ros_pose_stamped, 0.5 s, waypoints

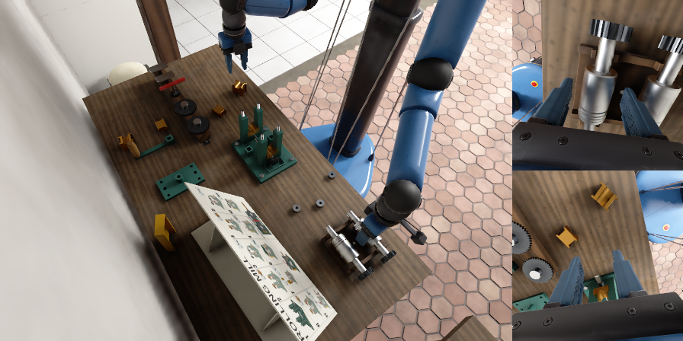R 438 -216 190, 2 0 -100, -94 35 -2, 41. L 511 439 50, 0 0 -100, 99 -15 0, 66. Base. Camera 948 460 880, -35 -40 -85, -74 67 -1
right_pose: {position: {x: 0.4382, y: -0.2158, z: 0.1899}, orientation: {x: -0.572, y: 0.820, z: -0.007, w: 0.008}}
right_gripper: {position: 0.0407}
left_pose: {position: {x: 0.5113, y: 0.4392, z: 0.0504}, orientation: {x: -0.757, y: -0.653, z: 0.001, w: 0.000}}
left_gripper: {position: 0.0657}
base: {forward: 0.0000, left: 0.0000, turn_left: 0.000}

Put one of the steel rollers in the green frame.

right_pose: {position: {x: 0.4380, y: -0.2158, z: 0.1901}, orientation: {x: -0.572, y: 0.820, z: -0.007, w: 0.008}}
left_pose: {position: {x: 0.5116, y: 0.4393, z: 0.0334}, orientation: {x: -0.757, y: -0.653, z: -0.003, w: 0.000}}
left_gripper: {position: 0.0285}
base: {forward: 0.0000, left: 0.0001, turn_left: 0.000}
